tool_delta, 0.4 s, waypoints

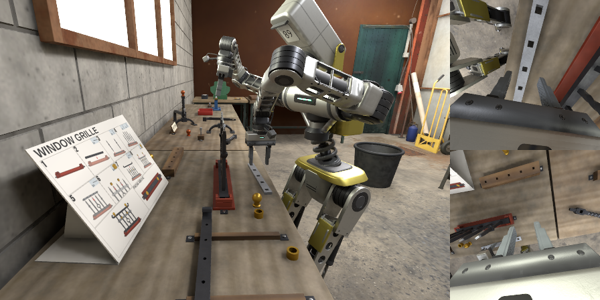R -30 85 1130, -20 98 -1, -4 0 100, 38. L 139 336 917, 0 100 0, -99 0 -11, 54. Base. Camera 408, 0 30 95, 100 -1 0

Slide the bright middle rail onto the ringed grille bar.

R500500500500500500500 L501500558500500499500
